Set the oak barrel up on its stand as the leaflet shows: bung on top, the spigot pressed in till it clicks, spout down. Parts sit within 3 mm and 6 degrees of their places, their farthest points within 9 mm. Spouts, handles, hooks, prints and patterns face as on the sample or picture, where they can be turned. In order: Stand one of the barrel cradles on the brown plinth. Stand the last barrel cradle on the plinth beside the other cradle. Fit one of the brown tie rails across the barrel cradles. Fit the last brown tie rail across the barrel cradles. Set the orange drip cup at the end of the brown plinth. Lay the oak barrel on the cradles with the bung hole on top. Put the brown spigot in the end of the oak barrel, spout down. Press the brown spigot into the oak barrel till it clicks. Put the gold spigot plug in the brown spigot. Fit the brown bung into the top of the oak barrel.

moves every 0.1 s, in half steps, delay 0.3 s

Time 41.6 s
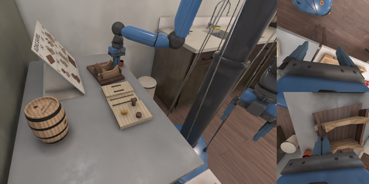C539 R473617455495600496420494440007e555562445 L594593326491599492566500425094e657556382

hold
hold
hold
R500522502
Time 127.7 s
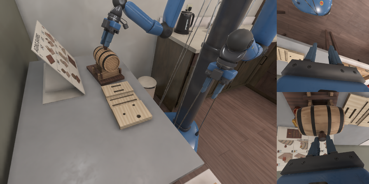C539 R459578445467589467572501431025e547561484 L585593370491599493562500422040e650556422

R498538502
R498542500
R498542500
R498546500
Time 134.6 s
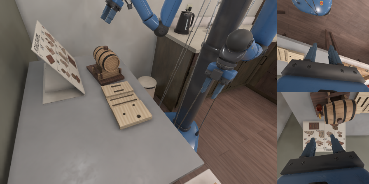C539 R457552469452584475558509419050e541560487 L585593370491599493562500422040e650556422

hold
hold
hold
hold
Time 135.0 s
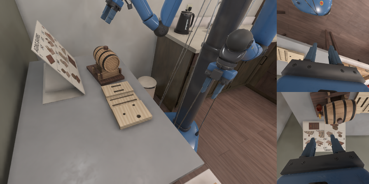C539 R457552469452584475558509419050e541560487 L585593370491599493562500422040e650556422

done
